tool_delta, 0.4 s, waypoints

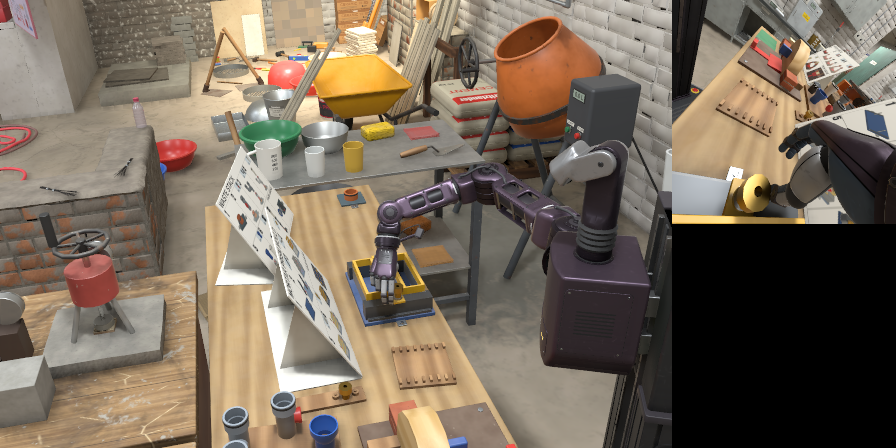R 83 938 1332, 0 100 0, -22 0 -97, 40, tips 8 17 104, 20 70 105, 5 70 105, -8 33 56, -18 33 50. Base. Camera 1031, -3 48 88, 100 6 0

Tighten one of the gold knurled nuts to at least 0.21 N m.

R515468502500500485513t506488501i500500501m500500500r500500500l500500500 B500500500
